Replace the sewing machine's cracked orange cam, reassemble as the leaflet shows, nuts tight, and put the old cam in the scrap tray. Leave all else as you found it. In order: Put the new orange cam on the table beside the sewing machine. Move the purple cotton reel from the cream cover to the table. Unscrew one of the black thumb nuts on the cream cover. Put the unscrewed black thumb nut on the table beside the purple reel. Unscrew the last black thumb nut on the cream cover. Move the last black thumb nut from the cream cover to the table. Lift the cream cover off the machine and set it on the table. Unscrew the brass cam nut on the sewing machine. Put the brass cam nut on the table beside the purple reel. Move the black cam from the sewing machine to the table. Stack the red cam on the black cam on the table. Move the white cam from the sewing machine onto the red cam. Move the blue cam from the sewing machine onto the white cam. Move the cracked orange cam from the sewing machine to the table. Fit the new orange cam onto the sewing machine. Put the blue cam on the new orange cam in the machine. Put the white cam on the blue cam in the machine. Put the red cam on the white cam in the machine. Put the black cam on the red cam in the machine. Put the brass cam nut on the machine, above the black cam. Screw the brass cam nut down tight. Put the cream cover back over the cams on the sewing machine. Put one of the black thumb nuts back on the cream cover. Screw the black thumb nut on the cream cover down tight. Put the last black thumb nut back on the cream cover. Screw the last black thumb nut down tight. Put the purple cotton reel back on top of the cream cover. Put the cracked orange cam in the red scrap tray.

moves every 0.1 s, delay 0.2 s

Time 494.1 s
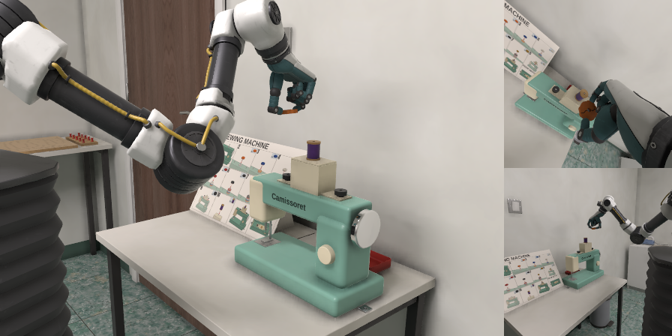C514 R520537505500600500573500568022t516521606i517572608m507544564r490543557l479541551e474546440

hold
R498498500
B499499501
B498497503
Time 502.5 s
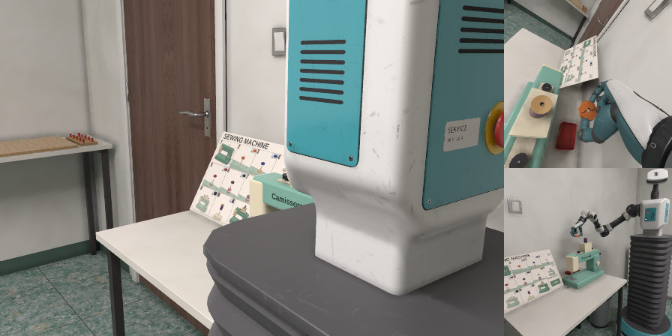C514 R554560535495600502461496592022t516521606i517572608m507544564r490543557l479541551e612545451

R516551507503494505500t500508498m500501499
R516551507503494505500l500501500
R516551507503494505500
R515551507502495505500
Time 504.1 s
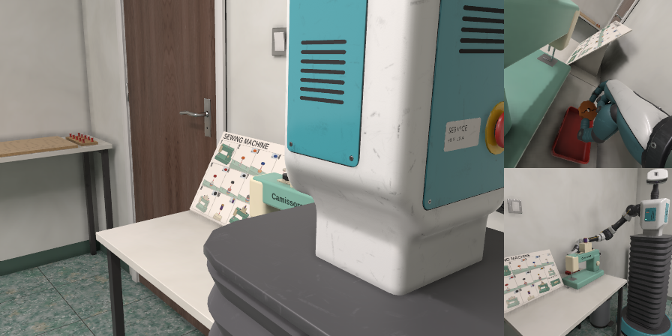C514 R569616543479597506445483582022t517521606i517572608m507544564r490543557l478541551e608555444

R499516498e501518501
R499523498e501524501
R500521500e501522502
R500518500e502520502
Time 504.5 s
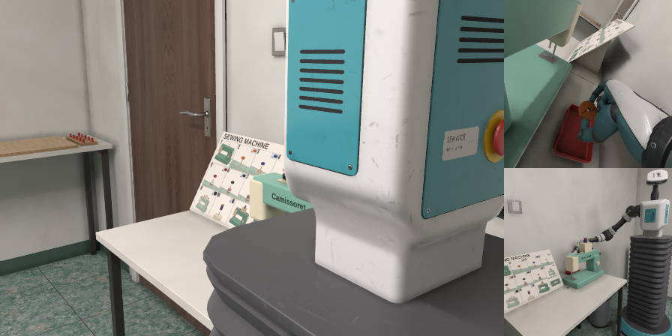C514 R569623542479597506445483582022t517521606i517572608m507544564r490542557l478541552e608561444

R499510500e504515501
R499501499
R499496499
hold
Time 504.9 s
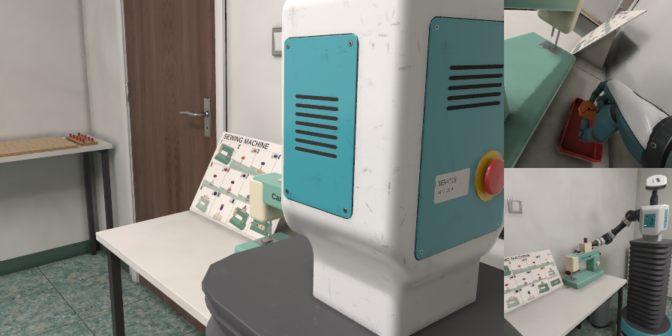C514 R569629543479597506445483582022t517521606i517572608m507544564r490542557l478541552e610568444

hold
hold
R501502500
R503507501
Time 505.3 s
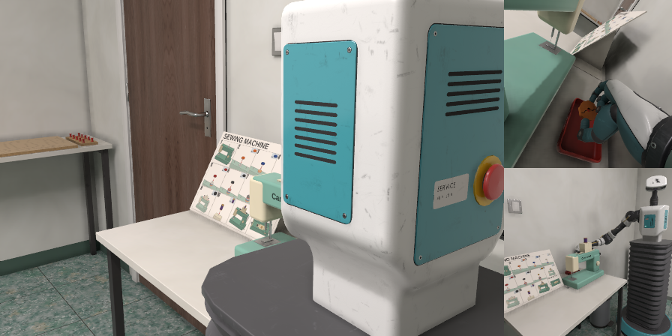C514 R569628543479597506445483582022t517521606i517572608m507544564r490542557l478541552e610567444

R504513501
R503517501
R502518501
R500516500
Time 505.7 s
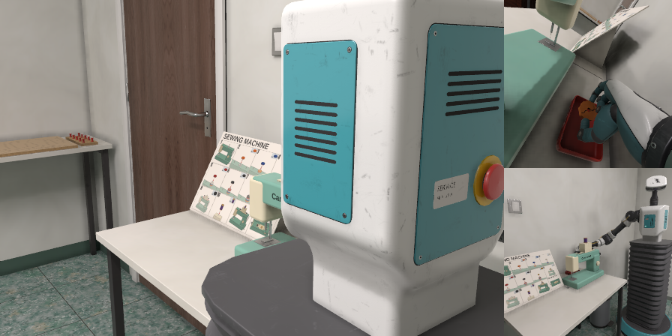C514 R570633543478597506445483582022t517521606i517572608m507544564r490542557l478541552e606569445

R499511499501501499500
R499506498
R500502498
R500499499500500500500
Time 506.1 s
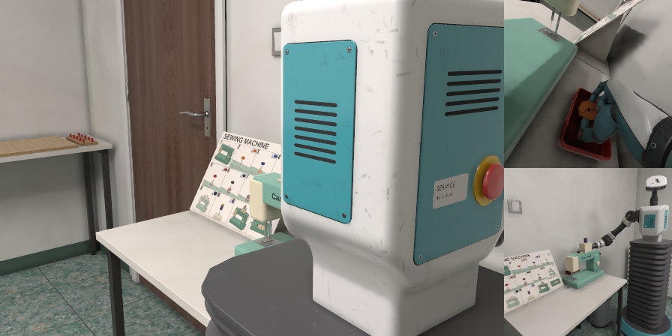C514 R570639544479598507445482582022t517521606i517572608m507544564r490542557l478541552e602571446

hold
hold
hold
Rt500502499i500498499
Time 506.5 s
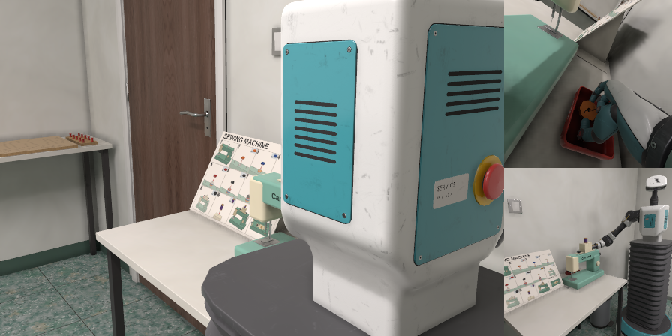C514 R570640544479598507446483582022t517521606i517572608m507544564r490542557l478541552e602571446

Rt501500500i500499500
Rt500498500i500502500
Rt499495500i500504500
Rt498495501i499505500
Rt499497501m500500501r500500501l500500501
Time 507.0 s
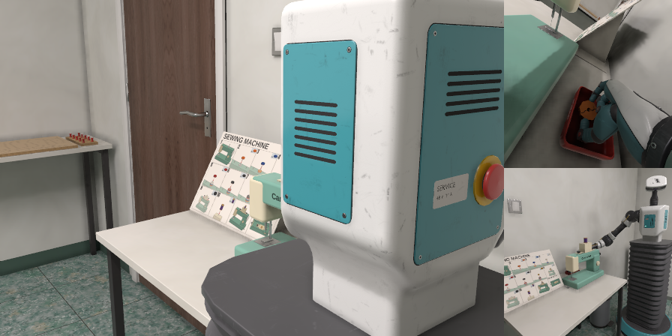C514 R570640544479598507446483582025t517519606i517575608m507544564r490542557l478541552e602571446

Rt500499500m500499505r500499504l500500503
Rm500500506l500500503
Rm500500506l501498505
Ri500500499m500500505r500500502l501499503
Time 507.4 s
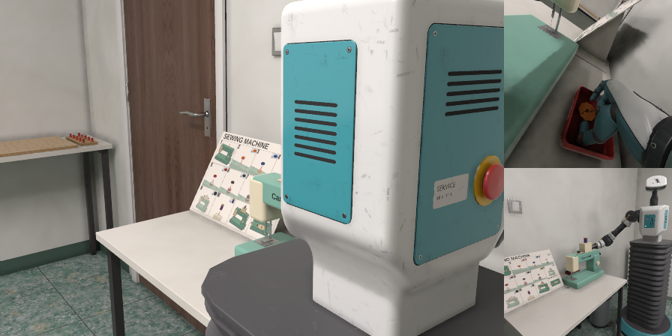C514 R570640544479598507446483582030t516516607i516578608m507544569r490541561l478541555e602571446

Rr500500502
Rm500500502r500500502l500500502
R500494499r500500502
R500488499r500500502
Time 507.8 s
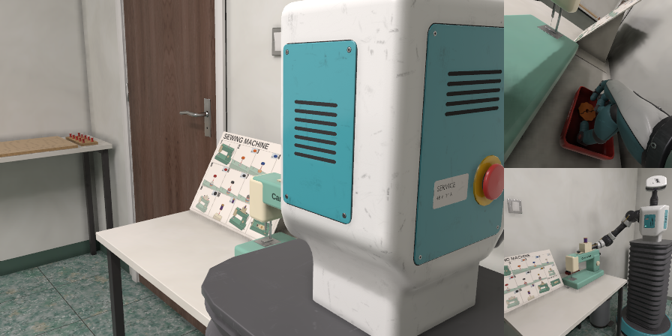C514 R570640544479598507446483582030t516516607i516578607m507544573r490541563l478540558e602571446

R500480499m500500501
R500474498r500499501l501499501
R499467498r500499501
R498459498
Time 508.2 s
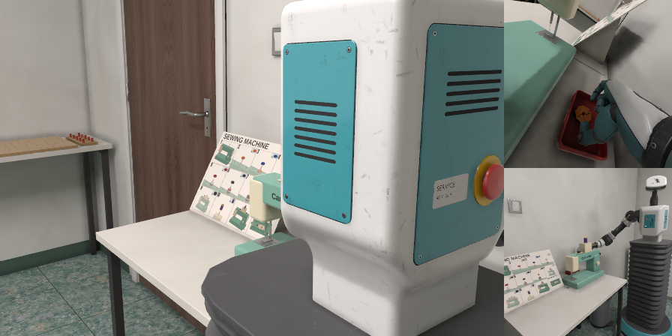C514 R571633544479598507446482582030t516516607i516578607m507544574r490541565l478539559e606569445

R495453499r500500501
R492449499
R487446499
R483446499
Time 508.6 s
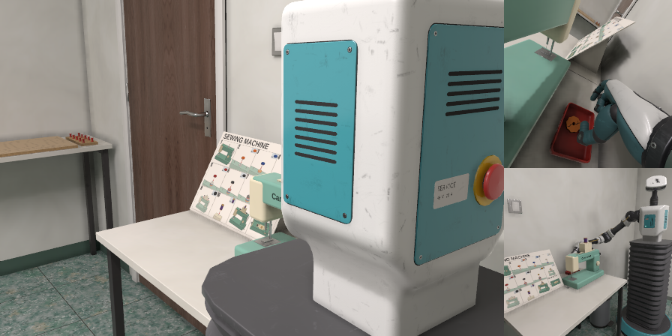C514 R569615544479598507446482582030t516516607i516578607m507544574r490541566l479539560e616561445

R480445499
R479445499
R479447499
R481450499
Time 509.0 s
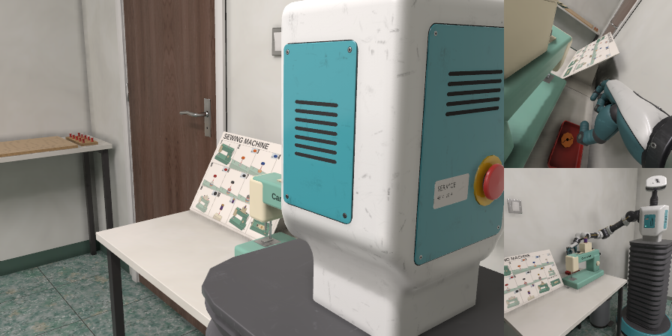C514 R560590544479598507446482582030t516516607i516578607m507544574r490541566l479539560e621552449

R484458499
R490471499
R494483499
R497492499
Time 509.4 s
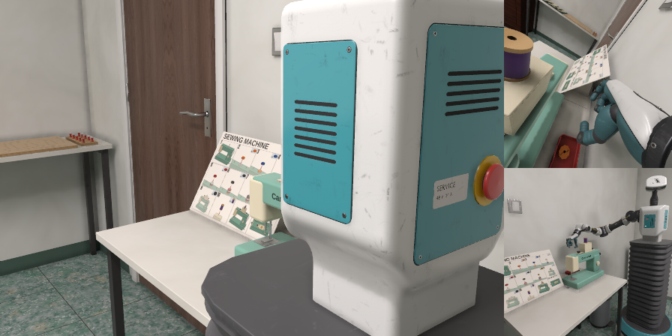C514 R555576544479598507446483582030t516516607i516578607m507544574r490541566l479539560e619548453

hold
hold
hold
hold
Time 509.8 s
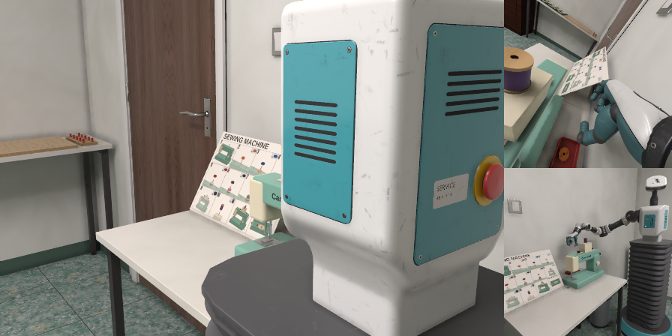C514 R555575544479598507446483582030t516516607i516578607m507544574r490541566l479539560e619548453

hold
hold
hold
hold
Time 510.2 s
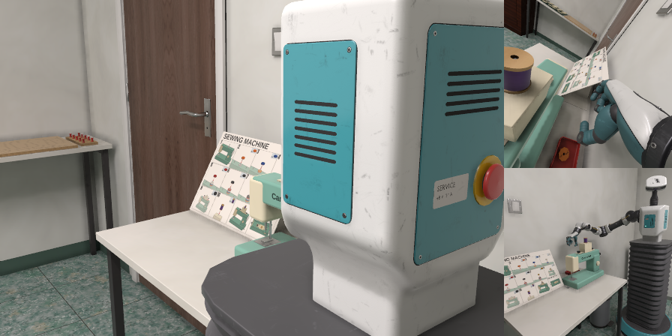C514 R554575544479598507446483582030t516516607i516578607m507544574r490541566l479539560e619548453

hold
hold
hold
hold
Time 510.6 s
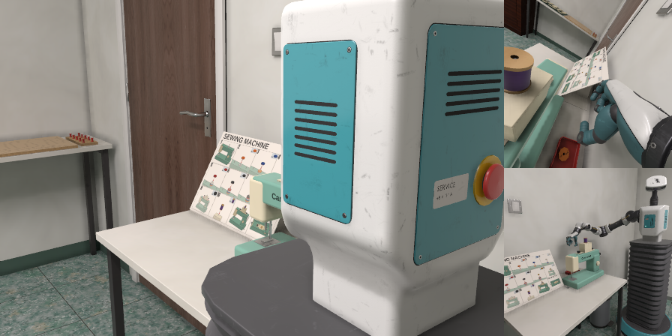C514 R554575544479598507446483582030t516516607i516578607m507544574r490541566l479539560e619548453

done
